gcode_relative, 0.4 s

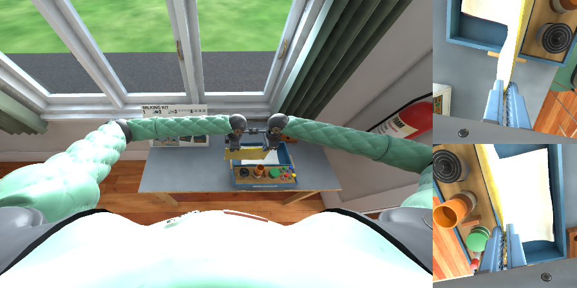R 537 -271 214, 0 0 -100, 100 1 0, 6. L 535 -91 213, -1 0 -100, -100 0 1, 6. Base. Head 0 57. Camera 133 -4 900, 53 0 -85, 0 -100 0

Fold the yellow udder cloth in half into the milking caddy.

T1 G91 G1 X2.6 Y-67.4 Z-0.4 A0.0 B0.0 C0.0 S7.3
T2 G91 G1 X3.7 Y-67.8 Z0.2 A0.0 B0.0 C0.0 S7.5
